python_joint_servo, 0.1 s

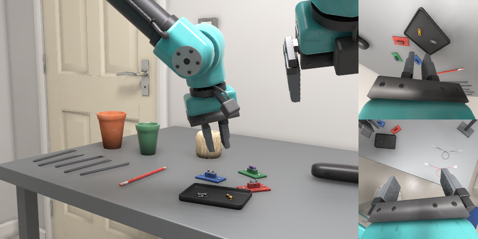R joints 5 12 111 22 22 108, 577 -333 262, 59 36 -72, 62 -77 13, 94. L joints -27 50 94 -40 39 -69, 691 -21 118, 25 -1 -97, -80 57 -21, 20. Camera 111 -589 294, 64 75 -16, 76 -65 0
right.servo_j([0.092, 0.203, 1.942, 0.379, 0.392, 1.891])
right.gripper.move(0.094)
left.servo_j([-0.466, 0.865, 1.638, -0.690, 0.681, -1.202])
left.gripper.move(0.020)

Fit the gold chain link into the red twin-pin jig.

right.servo_j([0.093, 0.203, 1.941, 0.381, 0.393, 1.889])
left.servo_j([-0.474, 0.957, 1.510, -0.567, 0.778, -1.170])
